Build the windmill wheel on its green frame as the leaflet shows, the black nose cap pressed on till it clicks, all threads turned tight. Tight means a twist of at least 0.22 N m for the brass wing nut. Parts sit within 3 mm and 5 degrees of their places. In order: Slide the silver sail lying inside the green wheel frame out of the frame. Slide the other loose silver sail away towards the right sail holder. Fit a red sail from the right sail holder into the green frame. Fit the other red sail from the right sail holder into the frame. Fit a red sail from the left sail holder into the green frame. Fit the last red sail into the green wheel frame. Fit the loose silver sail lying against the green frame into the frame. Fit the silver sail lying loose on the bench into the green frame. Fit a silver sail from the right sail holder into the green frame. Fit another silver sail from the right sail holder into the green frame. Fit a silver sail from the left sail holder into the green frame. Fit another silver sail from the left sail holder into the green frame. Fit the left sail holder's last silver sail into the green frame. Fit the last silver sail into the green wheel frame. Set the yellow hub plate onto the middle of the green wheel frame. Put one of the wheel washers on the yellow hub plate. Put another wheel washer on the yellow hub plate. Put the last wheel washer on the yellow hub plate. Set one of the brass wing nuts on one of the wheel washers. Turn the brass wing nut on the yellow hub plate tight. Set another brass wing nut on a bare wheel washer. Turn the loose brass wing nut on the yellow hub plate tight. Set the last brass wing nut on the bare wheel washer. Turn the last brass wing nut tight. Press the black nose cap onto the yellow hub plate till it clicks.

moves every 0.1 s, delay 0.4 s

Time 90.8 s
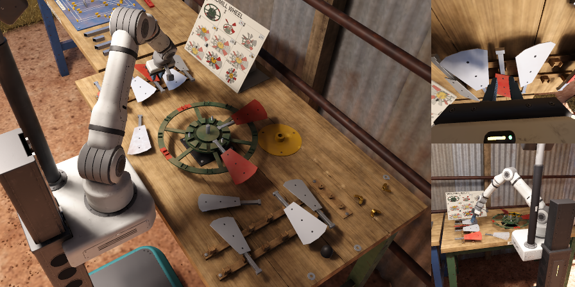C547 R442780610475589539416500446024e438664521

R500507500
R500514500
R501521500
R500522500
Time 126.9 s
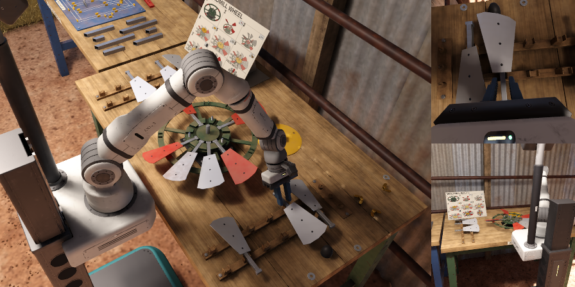C547 R562789455524589462415500447024e492663465

R500500500500500500476
hold
hold
hold
hold
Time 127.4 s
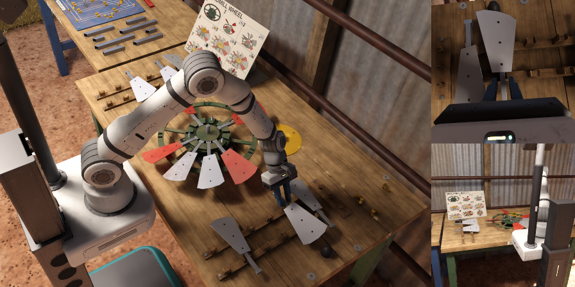C547 R562790455524589462415500447024e493664465

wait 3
R500495500
R499489500
R497480503500499500500
R493474509500498500500
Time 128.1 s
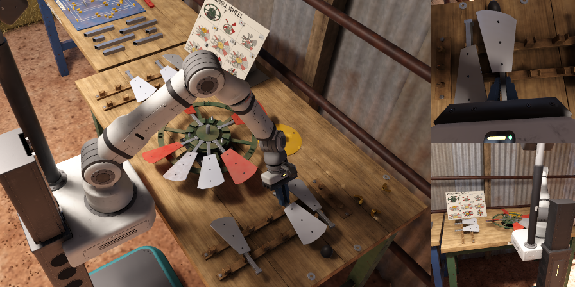C547 R562790455524589462415500447011e493664465

R487468519499495500500
R480466528499493499500
R472469539500491500500
R467474547500489500500
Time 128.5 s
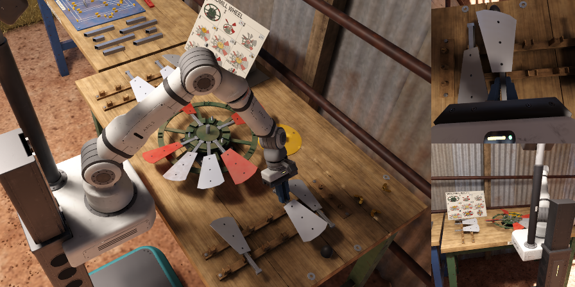C547 R562785455524589462416500446011e491661465

R464481552500487500500
R462485553500487500500
R461489554500487500500
R461492554500487500500
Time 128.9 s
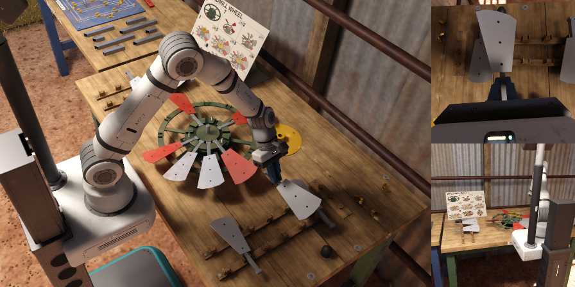C547 R553773468528589465422500438011e479652468

R461497555500487500500
R462501554500487501500
R466509549500488500500
R471517542500489500500
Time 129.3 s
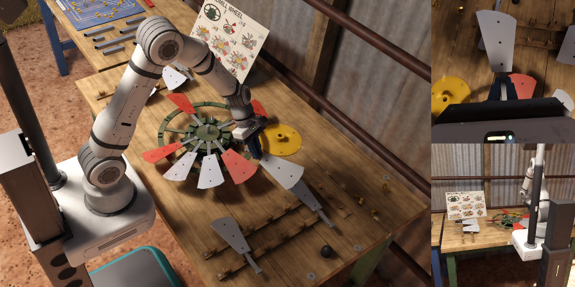C547 R538767490535589470434500425011e466646475

R479523530500492500500
R486523520500495500500
R493519509
R498514503
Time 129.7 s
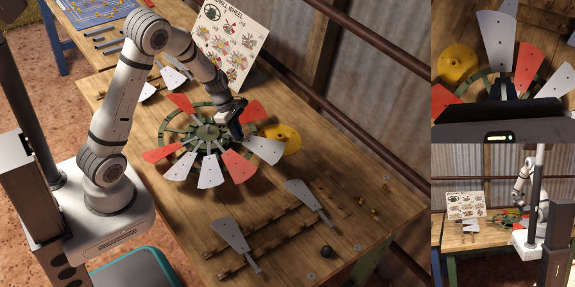C547 R524769510539589476448500415011e458644483

R500507500
hold
hold
hold
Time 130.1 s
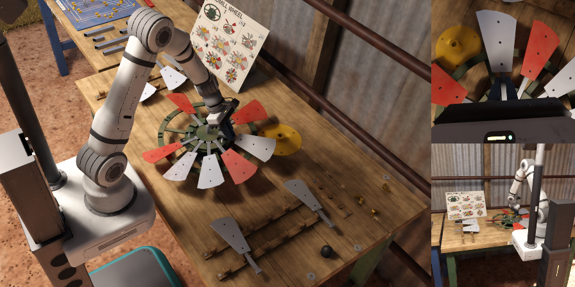C547 R519777518541589479453500411011e459648491

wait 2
R500500500500500500500
R500502500
R500504500
R500505500
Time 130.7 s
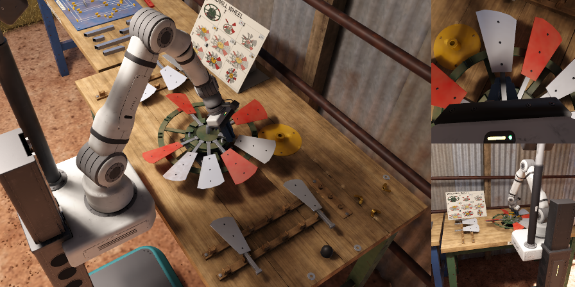C547 R519778518541589479453500412011e460649492

R500506500
R500507500
R500507500
hold
hold
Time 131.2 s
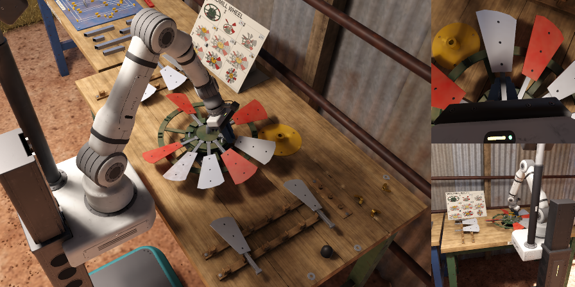C547 R519780518540589479453500412011e460650492

R500499500
hold
hold
R500500500500500500513
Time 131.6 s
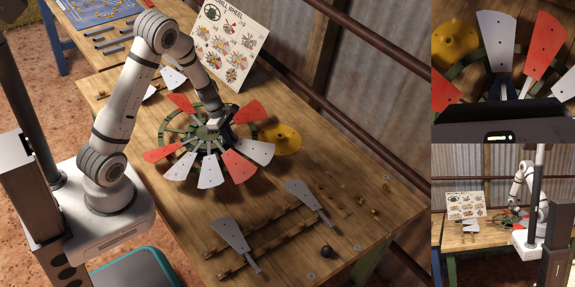C547 R519783518540589479453500412011e462652494

hold
hold
hold
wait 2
R500495500
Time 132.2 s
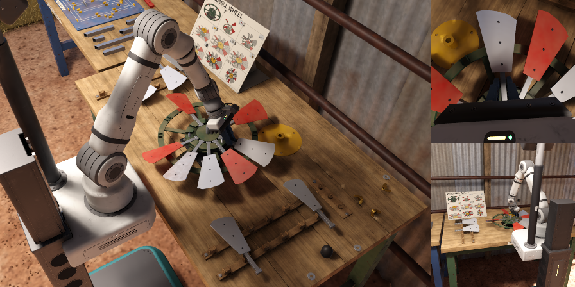C547 R520783518540589479453500412020e462652494

R500489499
R500481493501501501500
R501478483502502503500
R503479468503504507500
R504483454505506510500
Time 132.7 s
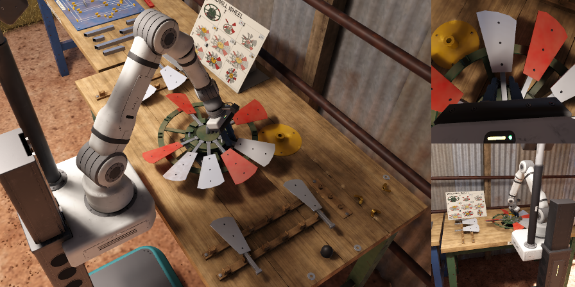C547 R520782518540589479453500411024e461651494

R505489442507508512500
R505494434508509513500
R506498431509509513500
R506500430509509513500
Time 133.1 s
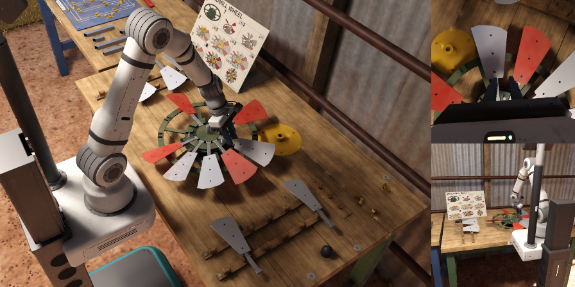C547 R520774509534592480450500413024e459646485

R507500431509509513500
R506500431510509513500
R506500432510508513500
R507500432511508512500
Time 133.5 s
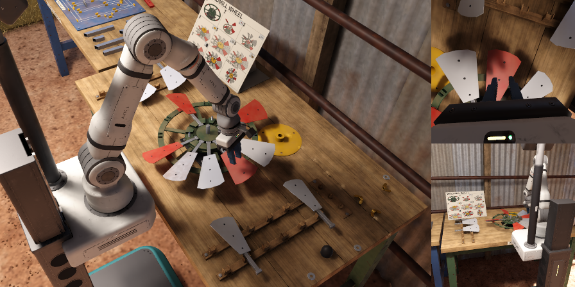C547 R522771483516598490440501420024e460641468

R507500432511509512500
R507500431511509512500
R507501431511509511500
R508502433512508511500
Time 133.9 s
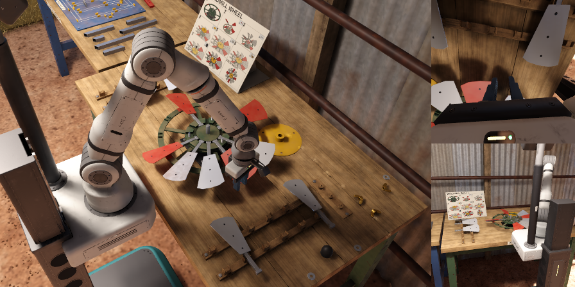C547 R524771456498600504431501428024e465641453

R507505437512508510500
R507509442511507509500
R505514455508506506500
R504517468505504504500
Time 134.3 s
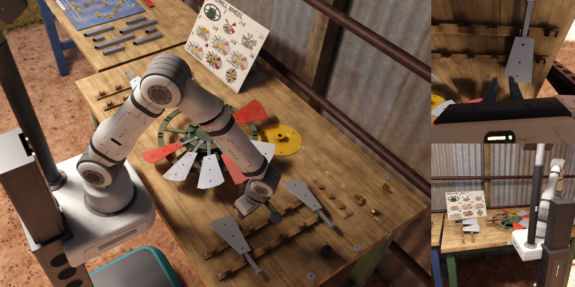C547 R527771428485596522422502438024e473646436

R502516484502502503500
R501513494501501501500
R500507499
hold
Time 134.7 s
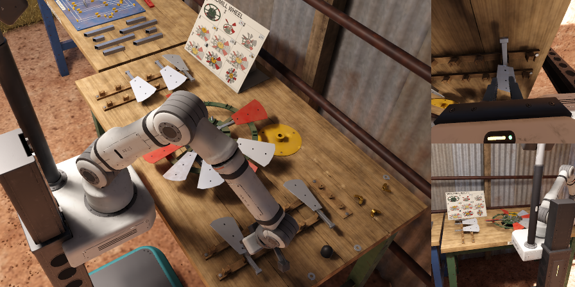C547 R529775407477590537416502445024e482657418

hold
hold
R500505501
R500510501
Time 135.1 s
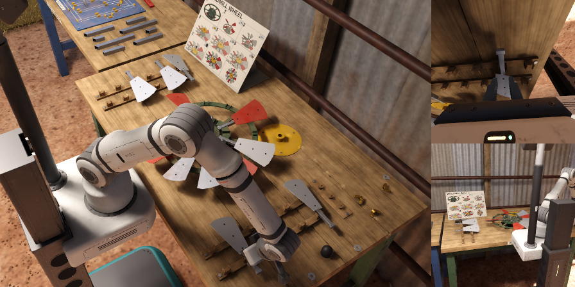C547 R529780404477589539416502446024e485662413

R500518500500500501500
R500523500
R500521500
R500513500
R500505500
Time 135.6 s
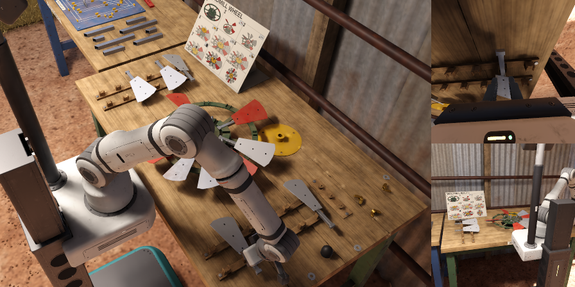C547 R529782404477589539416502446024e486663413

hold
hold
R500500500
hold
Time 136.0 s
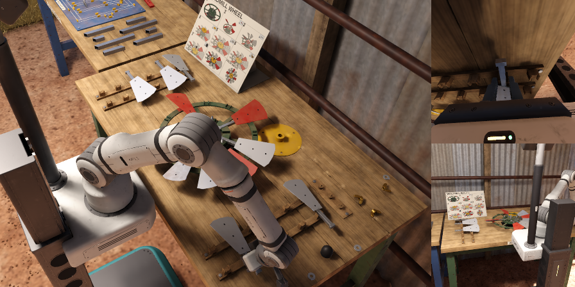C547 R529789404476589539416501446024e489668411

R500500500500500500476
hold
hold
hold
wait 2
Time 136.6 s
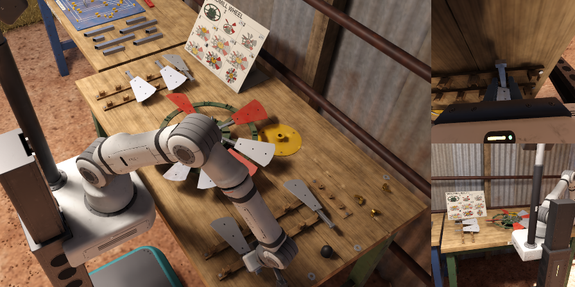C547 R529790404476589539416501446018e489668411

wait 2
R500495500
R499489501
R497479506500498500500
R493472514500496500500
R487469527500493500500
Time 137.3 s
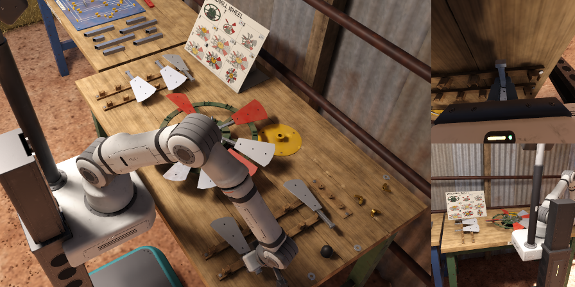C547 R529790404476589539416501446011e489668411

R481469540500491500500
R475473552501488501500
R471478559501486501500
R469483562501485500500
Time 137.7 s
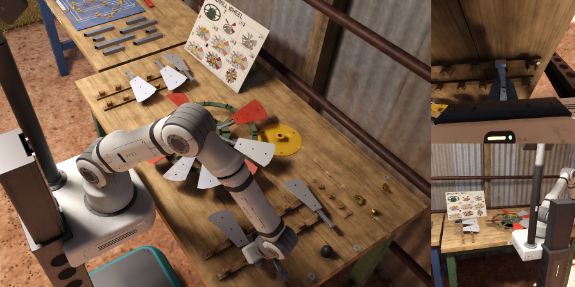C547 R528781407475589538418501443011e486663414

R469486563500484500500
R469487564500484500500
R469488564501484501500
R469489564501485501500
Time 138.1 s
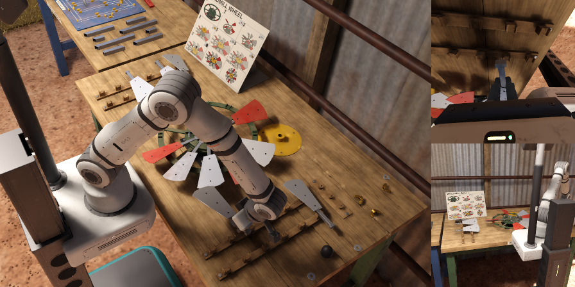C547 R518772429469589533428501430011e478651428

R469491564501485501500
R470492565501484500500
R470492565501484500500
R469493565501484501500
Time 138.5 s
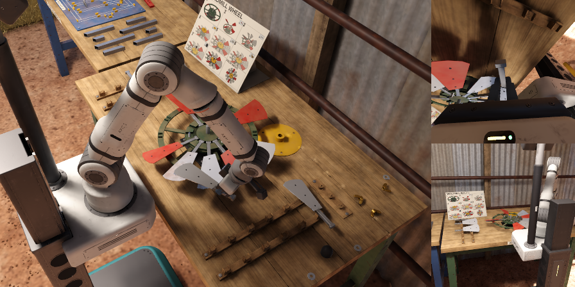C547 R506767454463589525445500416011e469643443

R469495565501485501500
R469497565501485501500
R470498565501485501500
R470501565501484501500
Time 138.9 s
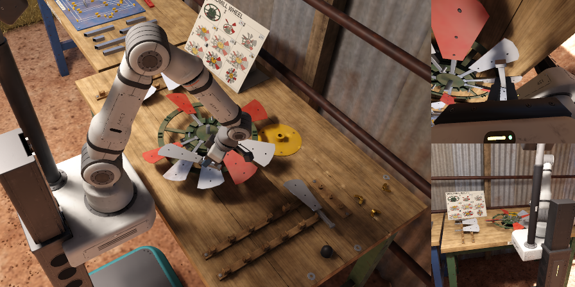C547 R494763480459590516465500406011e461640456

R472506563501485501500
R476514554501488500500
R481522543501490500500
R488528528501493501500
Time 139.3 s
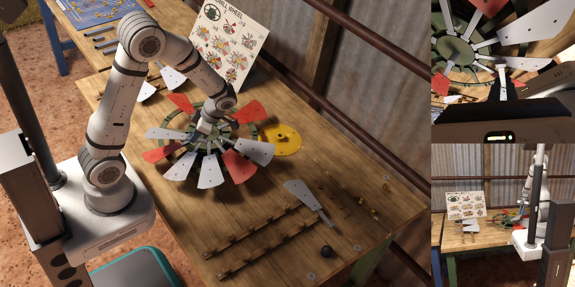C547 R482762506455589507486500401011e456639469

R494530516
R498525506
R499516501500500500500
R500508500
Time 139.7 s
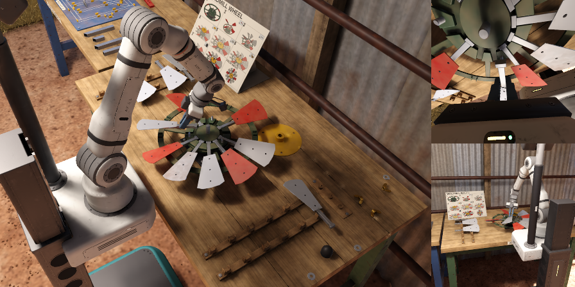C547 R473769526455589500503501400011e456644483

hold
hold
hold
hold
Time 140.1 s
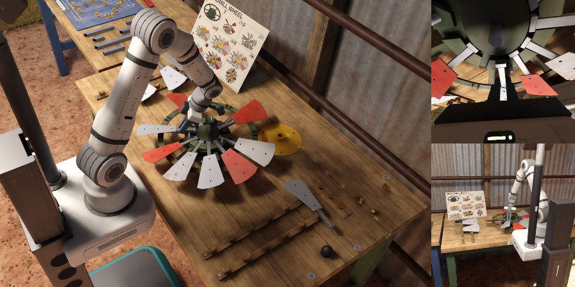C547 R472778529455589499504501400011e461649490

R500500500500500501500
R500502500
R500504500
R500505500
R500506500
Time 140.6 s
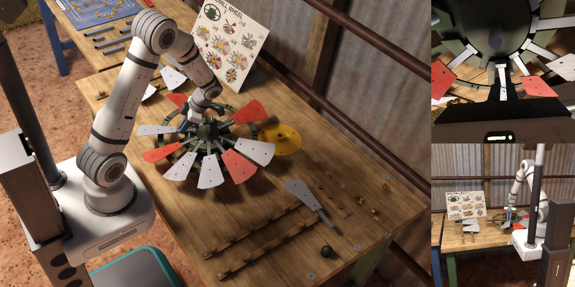C547 R472778529455589499504501400011e461650491

R500507500
R500507500
hold
hold
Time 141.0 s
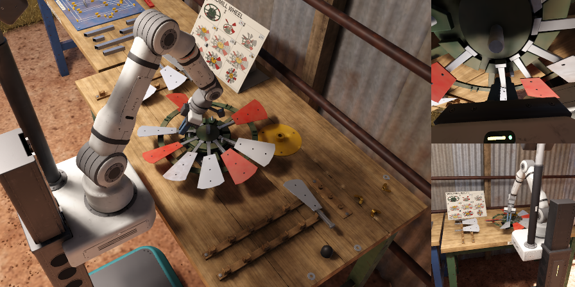C547 R472780529454589499504501400011e462651492

hold
R500500500500500500513
hold
hold
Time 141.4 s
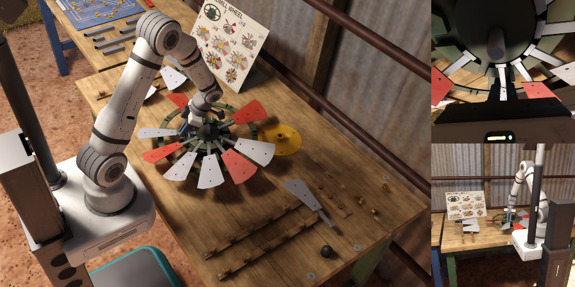C547 R472782529454589499504501400011e463652493

hold
hold
hold
hold
hold
